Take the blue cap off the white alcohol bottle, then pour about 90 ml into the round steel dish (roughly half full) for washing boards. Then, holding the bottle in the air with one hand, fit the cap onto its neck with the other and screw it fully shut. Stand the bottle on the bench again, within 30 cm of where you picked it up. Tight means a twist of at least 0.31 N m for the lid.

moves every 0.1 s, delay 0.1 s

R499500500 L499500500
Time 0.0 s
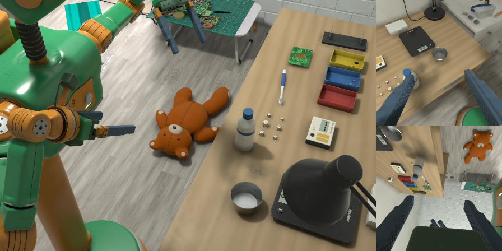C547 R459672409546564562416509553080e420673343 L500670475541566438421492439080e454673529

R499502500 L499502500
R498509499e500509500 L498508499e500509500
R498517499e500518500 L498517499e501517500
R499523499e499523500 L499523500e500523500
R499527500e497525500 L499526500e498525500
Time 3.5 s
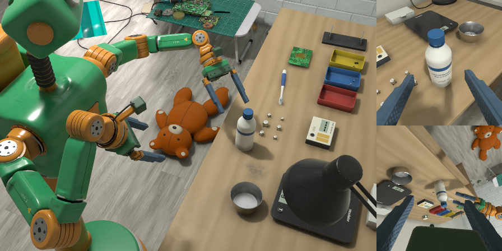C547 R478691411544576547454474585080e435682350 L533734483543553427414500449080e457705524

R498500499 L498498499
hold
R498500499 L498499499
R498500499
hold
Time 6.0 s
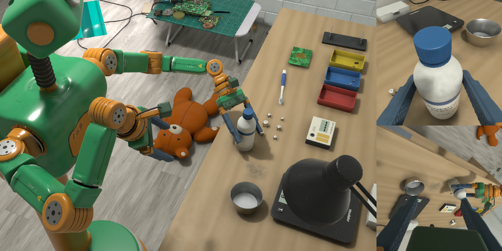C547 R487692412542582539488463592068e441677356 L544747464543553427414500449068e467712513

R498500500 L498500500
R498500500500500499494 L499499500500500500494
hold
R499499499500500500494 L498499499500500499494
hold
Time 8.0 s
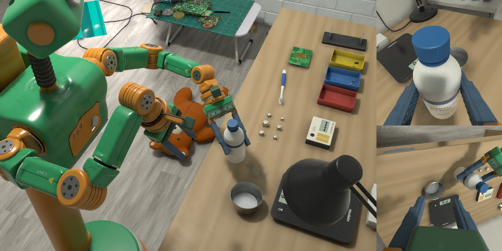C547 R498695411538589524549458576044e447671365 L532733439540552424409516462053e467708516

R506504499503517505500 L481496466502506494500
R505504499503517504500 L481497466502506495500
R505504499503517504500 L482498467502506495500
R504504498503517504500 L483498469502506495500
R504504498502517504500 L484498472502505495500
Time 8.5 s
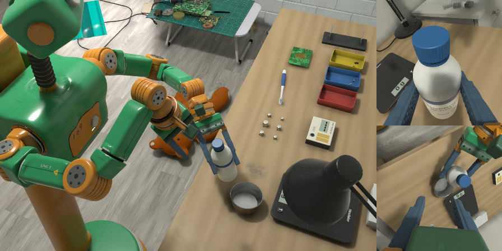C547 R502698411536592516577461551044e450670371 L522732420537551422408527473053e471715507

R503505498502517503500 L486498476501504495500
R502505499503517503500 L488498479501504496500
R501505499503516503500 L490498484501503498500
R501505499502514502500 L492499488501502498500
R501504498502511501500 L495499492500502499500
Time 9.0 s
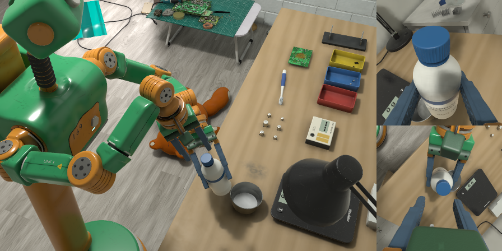C547 R504701410534594510590465526044e451669374 L517731410536550421408533479053e473718501

R500502499501509501500
R499501499501506501500
L498499500500500499500
L498499500
hold
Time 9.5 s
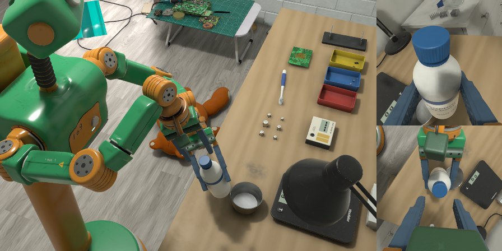C547 R505702410533594507593466515044e451669375 L516731409535550421408534480053e473719499

hold
R499504502499499500500
R500508504499497500500
R503514505499496499500
R504518504498496499500
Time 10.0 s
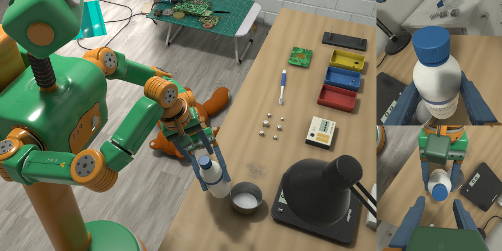C547 R505704411533594507592466517044e452670376 L516731409535550421408534480053e473719499

R504519504499497500500
R504517503500498500500
R503513501
R501508500
R500504500
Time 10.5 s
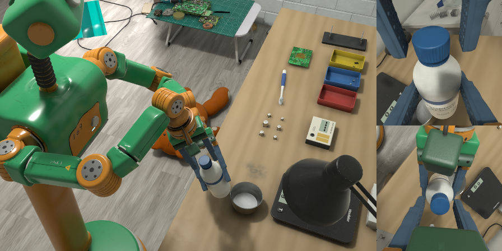C547 R508713413533594507592466522044e453675376 L516731409535550421408534480053e473719499

hold
hold
hold
hold
R498499499500500500494
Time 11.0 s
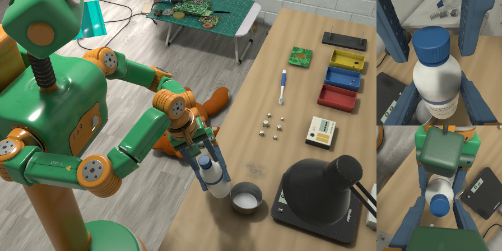C547 R508714413533594507592466522044e453675376 L516731409535550421408534480053e473719499

hold
R498500500500500500494
hold
R499500499500500499494
hold
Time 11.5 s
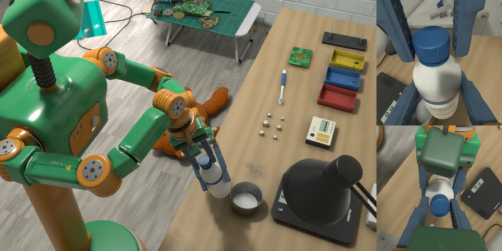C547 R508714413534594507591466522029e453675376 L516731409536550421408535481053e473719499

R498499499500500500494
hold
R498500500499498500494
R498500499496489499500
R498499499492478498500
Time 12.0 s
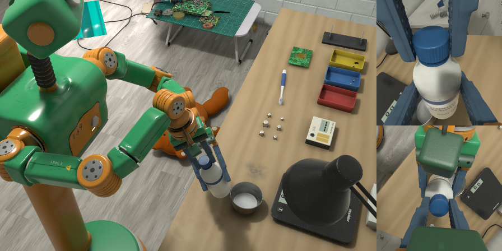C547 R509714413533594507591466524029e453675377 L516731409536549421408535480053e473719499

R498499499487465497500
R498499499483455496500
R497499499482451496500
R498499499482451496500
R498499499483452495500
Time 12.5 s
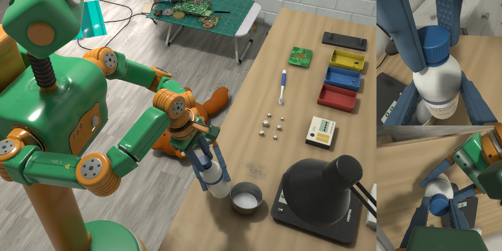C547 R508713413533594507547477585029e453674376 L516731409536549421408535480053e473719499

R498499499483452495500
R498499499482452496500
R498498500482453496500
R498499500483453495500
R498499499483452495500
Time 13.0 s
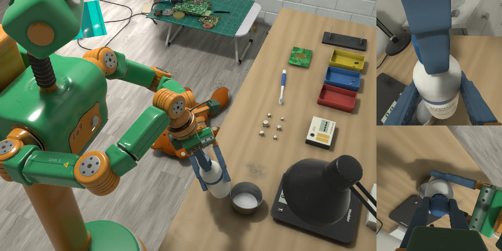C547 R508713413533594507453510588029e452672376 L516731409536549420408535480053e473719500

R498499499483452496500
R499498499483453496500
R499499500483453495500
R498499500483452495500
R498499499483452496500
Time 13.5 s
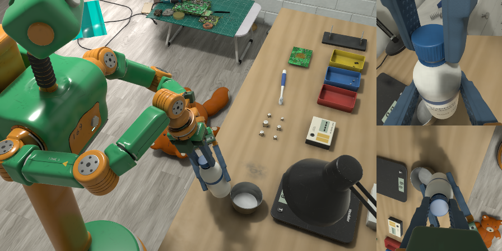C547 R508713413533594507407531521029e452672376 L516731409536549421408535481053e473719500

R499499499483452496500
R499499500483452495500
R498499500483452495500
R498499500483453496500
R498499500483453496500
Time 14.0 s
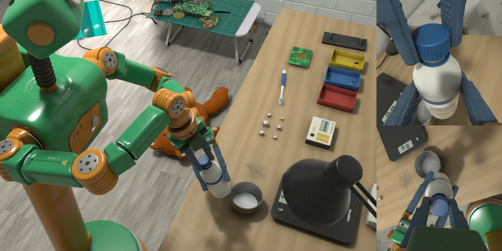C547 R508713413533594507432529433029e452671376 L516731409536549421408535481053e473719500

R498499500483452496500
R498499500483452496500
R498499500483452496500
R498499500484453496500
R498499500486459496500
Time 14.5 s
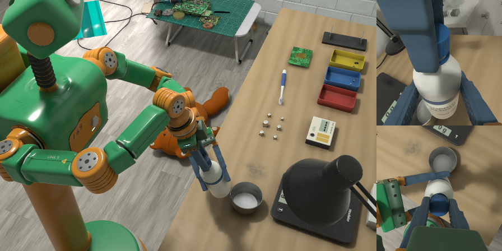C547 R508713413533594507513502401029e452670376 L516731409536549421408535480053e473719499

R498498499489468497500
R496493499493482498500
R494488499
R491482498500499500500
R490478497
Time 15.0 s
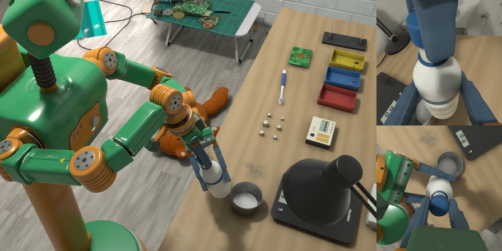C547 R507708413534594507550489414029e451667375 L516731409535550421408534480053e473719499

R492481498
R494488499
R496494499
hold
hold
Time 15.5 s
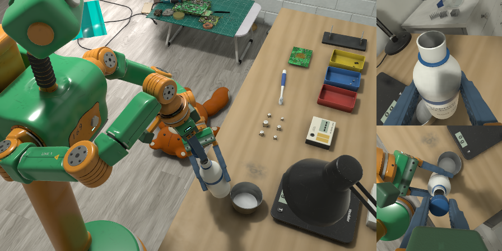C547 R504702412533594507550489414029e450664375 L516731409535550421408534480053e473719499

hold
L499500499499498503500
L500501498498496506500
L501501496496494509500
L502501495495492511500
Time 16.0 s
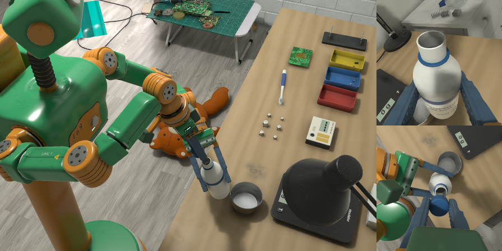C547 R504702412533594507550489414029e450664375 L517732408535550421407528476053e473719498

L502501495495491513500
L502501495494490514500
L502501494494490514500
L501502495494490514500
L502501495494490514500
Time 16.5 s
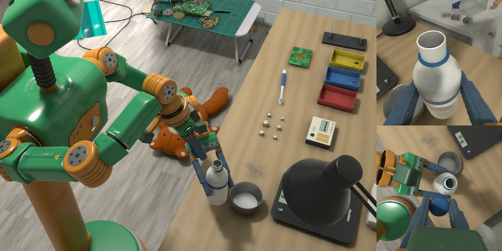C547 R504702412533594507550489414029e450664375 L518733405536551422409500459053e473722493

L502501495494490514500
L502501494494490514500
L501502494494491514500
L502502495494491514500
L502502495494490514500
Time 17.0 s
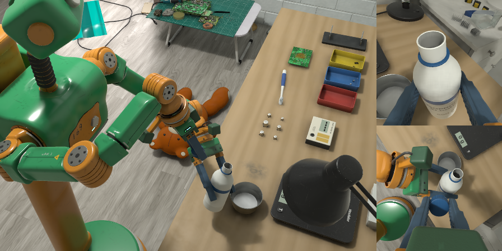C547 R504702412533594507550489414029e450664375 L520734402535552422422471445053e472725487

L502503495494490514500
L502504495494490514500
L502505495494490514500
L502507495494490514500
L502508495494491514500
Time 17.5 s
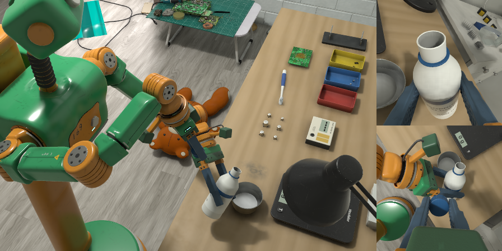C547 R504702412533594507550489414029e450664375 L522737399535553423445446437053e471727481

L502508495495491514500
L501508496495492512500
L501508497496493510500
L500507497497494508500
L499505498498496506500
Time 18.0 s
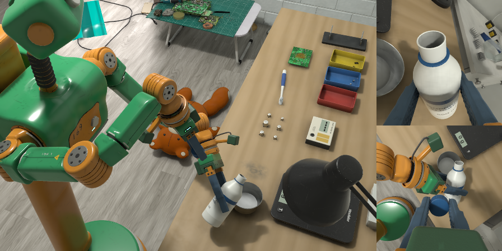C547 R504702412533594507550489414029e450664375 L524742397534554423469430436053e469728477

L499502499499498503500
L499500500
hold
hold
hold
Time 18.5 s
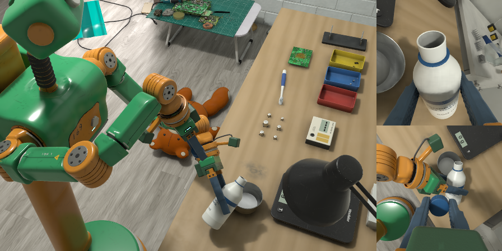C547 R504702412533594507550489414029e450664375 L524743396534554423473428436053e468729476

L497502498496500504500
L495505496493500508500
L493508494491500511500
L493510494489500513500
L494511495488500513500
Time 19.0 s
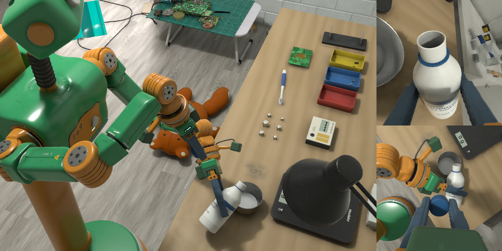C547 R504702412533594507550489414029e450664375 L522747394526548416486416447053e467730475

L494511496488499513500
L495507497490499512500
L497504498492500510500
L498500499494500508500
L498498499495500506500
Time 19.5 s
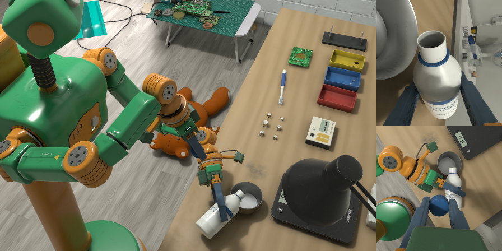C547 R504702412533594507550489414029e450664375 L520750393518538409503408462053e465730474

L498497500496500504500
L498497500497500503500
L498498500498500502500
L498498500499500502500
L499498500499500502500
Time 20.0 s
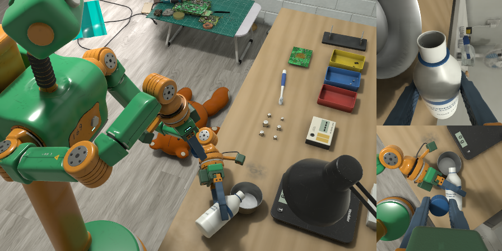C547 R504702412533594507550489414029e450664375 L520750392515534407510406468053e466730473

L499498500498500502500
hold
L498499500498500501500
L498498500498500502500
L499498500498500502500
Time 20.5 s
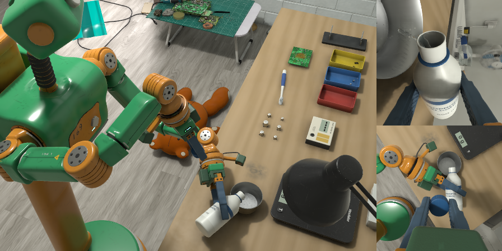C547 R504702412533594507550489414029e450664375 L520749392514531406513405471053e466730473

L499497500499500502500
L498497500499500502500
L498498500498500502500
L499498500498500502500
L499498500498500502500
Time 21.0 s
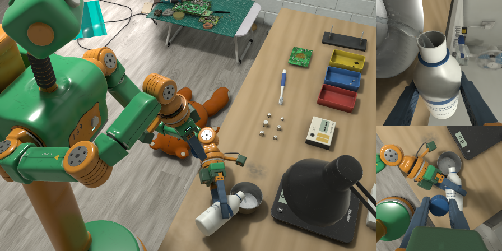C547 R504702412533594507550489414029e450664375 L520748392513529405517405474053e466730473

L499498500
hold
hold
hold
hold
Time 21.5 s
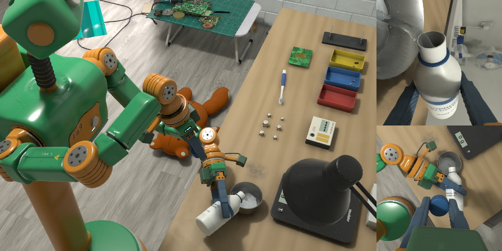C547 R504702412533594507550489414029e450664375 L520748392512528405518405475053e466730473

hold
hold
L498499500499500501500
L499498500498500502500
L499498500498500502500
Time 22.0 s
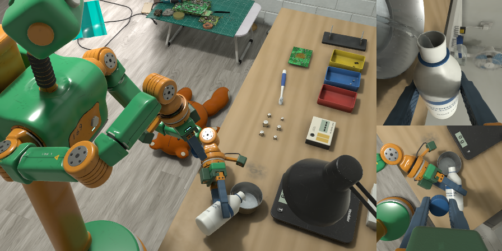C547 R504702412533594507550489414029e450664375 L520748392512526404520405476053e466730472

L499497500499500502500
L498497501499500502500
L498498501498500502500
L499498500
L499497500498500501500
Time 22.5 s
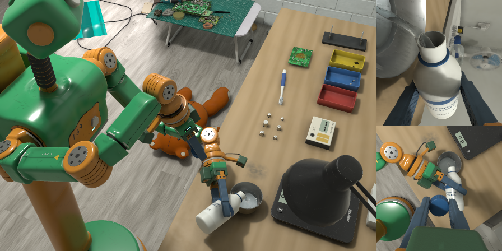C547 R504702412533594507550489414029e450664375 L520747393511524404523405479053e467730472

L499497500498500502500
L499497500498500502500
L499497500499500502500
L499497500499500502500
L499497500498500502500
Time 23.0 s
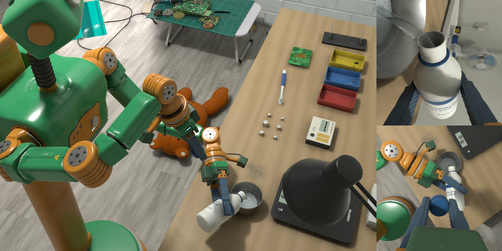C547 R504702412533594507550489414029e450664375 L520746393510522403527405482053e467729472

hold
L498498500
hold
hold
hold
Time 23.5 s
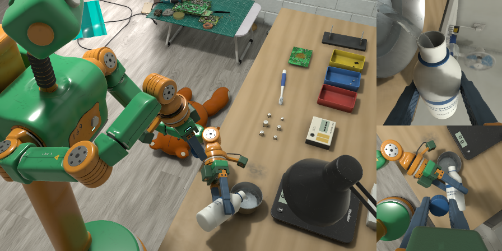C547 R504702412533594507550489414029e450664375 L520745393510521403528405483053e467729472

hold
hold
hold
hold
L499500500
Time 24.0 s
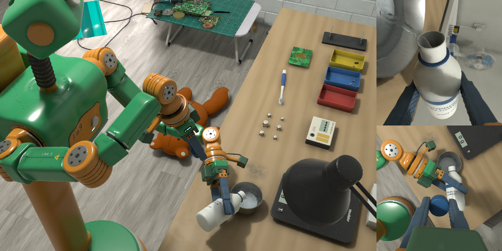C547 R504702412533594507550489414029e450664375 L520745393510521403528405483053e467729472

L498503500503500496500
L498507499507500492500
L498509499510500489500
L498508500511500487500e497503500
L499506501512500486500
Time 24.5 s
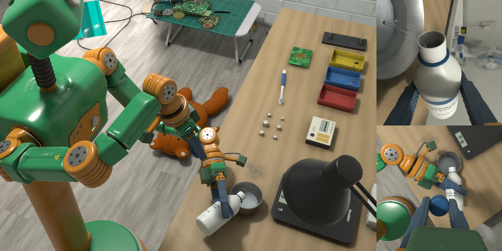C547 R504702412533594507550489414029e450664375 L520748392513530405516405472053e467730473

L500504501512500485500
L501498502512500485500
L501492503512500486500
L501487503511501486500
L501484504510503486500
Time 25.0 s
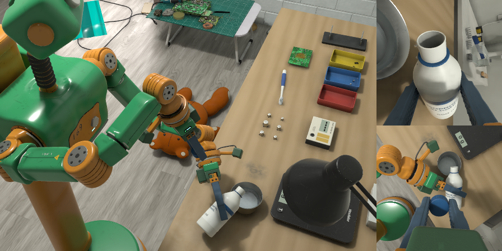C547 R504702412533594507550489414029e450664375 L521747394525547415488415450053e466730475

L499483505509505485500
L497483505507507484500
L496484505506509485500
L496486505506509485500
L497489506506509485500
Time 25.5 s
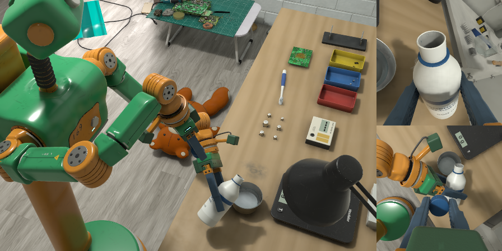C547 R504702412533594507550489414029e450664375 L521739396528551419461428442053e469728478

L497492506506509485500
L497493505505509485500
L496494505505509484500
L496495506506509484500
L496496506506509485500
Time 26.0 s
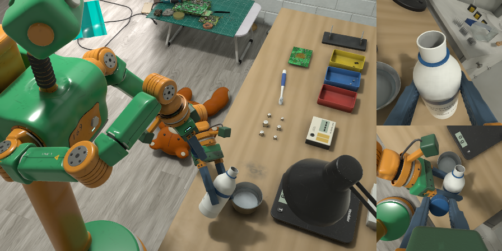C547 R504702412533594507550489414029e450664375 L519735400530551419433451444053e471726483

L497496505506509485500
L497496505506509485500
L497497506506508485500
L496497506506508485500
L496498506506509485500
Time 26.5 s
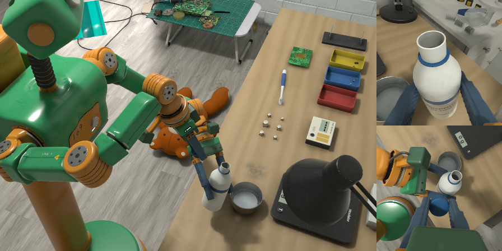C547 R504702412533594507550489414029e450664375 L518734403532551420415479452053e473724489

L496498505506509484500
L496498505506509484500
R499500500 L497497505506509485500
R499503500 L497497505506509485500
R500505500 L497497506506508485500
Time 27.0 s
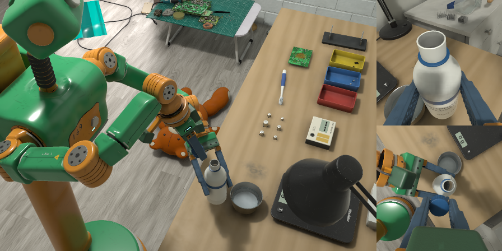C547 R505702412533594507550489414029e450664375 L517732406534550421406514469053e473721495

R502509500 L496497505505507487500
R503512500 L497497504505506489500
R503512500 L498498502504505492500
R502510500 L498498501502504494500
R501508500 L498499501
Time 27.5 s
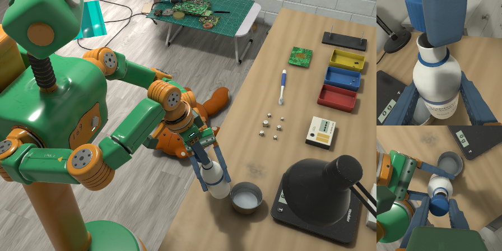C547 R507707412533594507550489414029e451667375 L516731408535550421408532480053e473719498

R500505500
R499502500
hold
hold
R500501500
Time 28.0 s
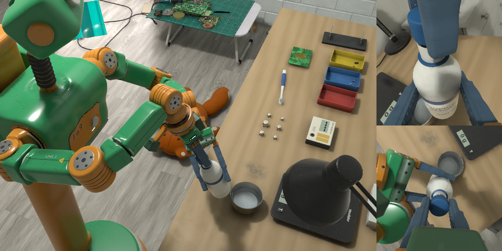C547 R507709413533594507550489414029e451668375 L516731409535550421408534480053e473719499

R501503500
R501503500 L499499500501500499500
hold
R499501499 L498499499500500500500
R499502499
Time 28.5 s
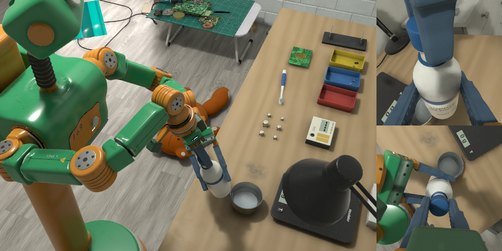C547 R508711413533594507550489414029e451669376 L516731409535550421408534481053e473719499

R499503500
R499503500
R499502500 L499500500
hold
hold
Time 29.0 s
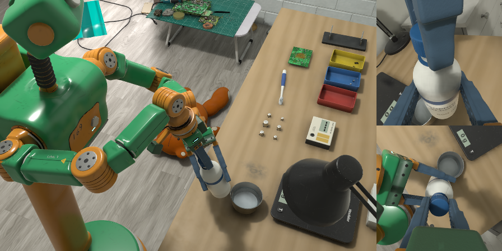C547 R508712413533594507550489414029e452670376 L516731409535550421408534481053e473719499

hold
R500502500
R500504500501502500500
R500503500504513501500
R499502499509525501500
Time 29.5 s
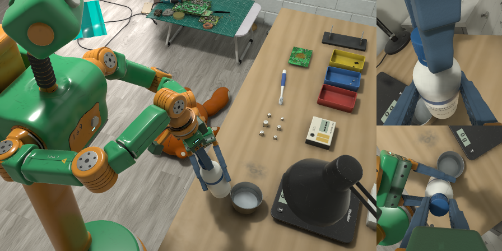C547 R509713413533594507547490412029e452670376 L516732409535550421408534481053e473719499

R499501499514537502500
R499501499517546503500
R499501500518549503500
R499501500518549503500
R499501500518549503500
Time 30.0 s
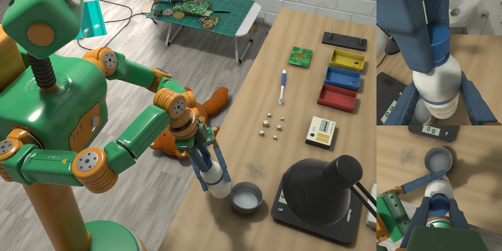C547 R509713413533594506473516405029e452670376 L516732409535550421408535481053e473719499

R499501500519549503500
R499501500519550503500e502507500
R499501500519550503500
R500501500518549503500
R500501500519549503500
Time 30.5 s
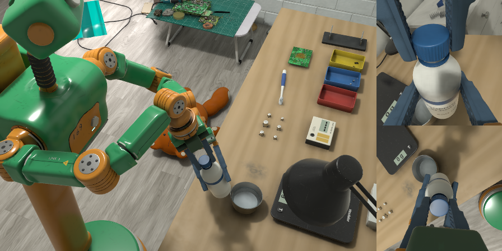C547 R509713413532594506407533482029e452672377 L516731409535550421408535481053e473719499

R499501500519550502500
R499501500518550502500
R499501500518549503500
R500501500518549503500
R500501500518550502500
